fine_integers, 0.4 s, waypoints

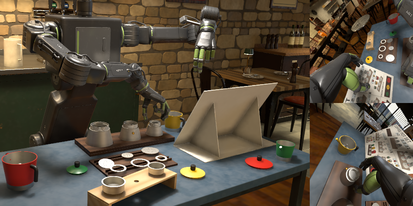R 309 183 96, 3 2 -100, 37 93 3, 58, tips 15 10 125, 24 83 125, 6 83 125, -10 40 66, -21 39 59. L 471 254 332, -1 0 -100, -64 77 1, 63, tips 15 -7 125, 24 -86 125, 7 -86 125, -10 -40 66, -22 -39 60. Base. Camera 1501 -795 567, -75 61 -26, 62 78 6
30872,18273,9583,5923,30564,328,5754,1532,1050,12470,2393,8303,12538,600,8306,12544,-960,3992,6566,-2096,3927,5931,47067,25434,33177,10734,-29434,-36,6344,1494,-740,12461,2378,-8588,12547,658,-8581,12524,-990,-3993,6649,-2151,-3934,5958,0,0,0

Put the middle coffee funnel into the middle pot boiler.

42750,9265,10401,9310,29701,342,6345,1531,753,12470,2393,8601,12538,600,8601,12544,-965,3982,6556,-2154,3936,5881,47092,25363,33179,10730,-29427,-41,6339,1499,-718,12461,2379,-8647,12546,661,-8573,12527,-993,-3985,6643,-2087,-3950,5907,-4,-12,-3
